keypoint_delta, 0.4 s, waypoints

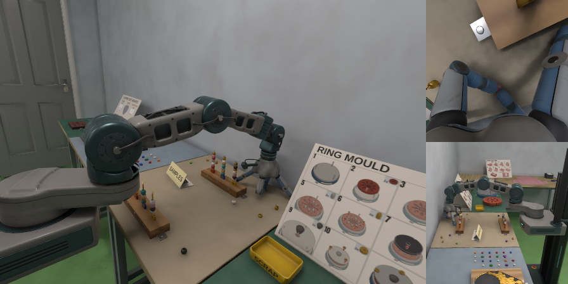R 233 450 739, 1 100 0, 48 -1 88, 6, tips 0 -12 127, 127 0 135, 0 13 127, -126 0 136. Base. Camera 442, 2 31 95, 100 -7 0

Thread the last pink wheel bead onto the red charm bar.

R501496500501500505495500495t500503498i493500507m500496497r507500507 B500500500
